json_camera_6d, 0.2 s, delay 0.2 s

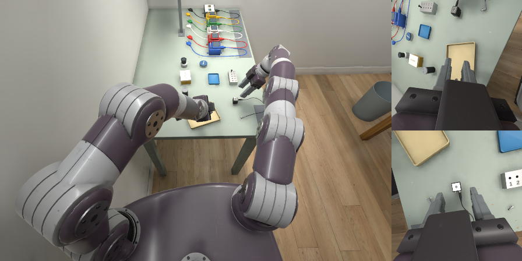R 233 -199 907, -46 46 76, 1 -85 52, 54. L 54 -95 786, 31 -13 94, 16 98 8, 24. Camera 771, 0 -52 -86
{"right": {"position": [0.233, -0.199, 0.907], "rotation": [-0.889, -0.243, -0.388, 0.005, -0.853, 0.521], "gripper": 0.054}, "left": {"position": [0.054, -0.095, 0.786], "rotation": [0.938, -0.124, -0.324, 0.158, 0.984, 0.081], "gripper": 0.024}}

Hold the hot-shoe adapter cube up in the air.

{"right": {"position": [0.232, -0.187, 0.928], "rotation": [-0.889, -0.242, -0.388, 0.005, -0.854, 0.521], "gripper": 0.054}, "left": {"position": [0.054, -0.082, 0.805], "rotation": [0.938, -0.123, -0.323, 0.157, 0.984, 0.082], "gripper": 0.024}}
